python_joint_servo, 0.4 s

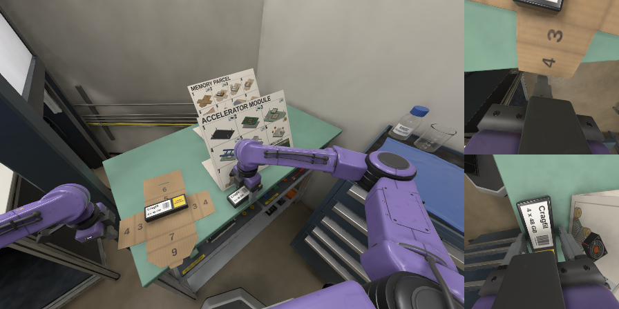R joints 88 47 87 111 -60 -105 -18, 460 -153 881, 0 0 -100, 91 42 0, 68. L joints 138 70 29 123 -61 -83 -13, 412 316 867, 0 0 -100, -99 -17 0, 0. Torso joints 707. Camera 129 -19 1426, 69 -17 -70, -24 -97 0
right.servo_j([1.529, 0.828, 1.523, 1.942, -1.052, -1.826, -0.311])
right.gripper.move(0.068)
left.servo_j([2.407, 1.217, 0.508, 2.147, -1.068, -1.445, -0.218])
left.gripper.move(0.000)
torso.move(0.707)

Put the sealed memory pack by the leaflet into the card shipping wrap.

right.servo_j([1.551, 0.828, 1.525, 1.945, -1.025, -1.841, -0.304])
right.gripper.move(0.043)
left.servo_j([2.407, 1.218, 0.508, 2.148, -1.069, -1.445, -0.218])
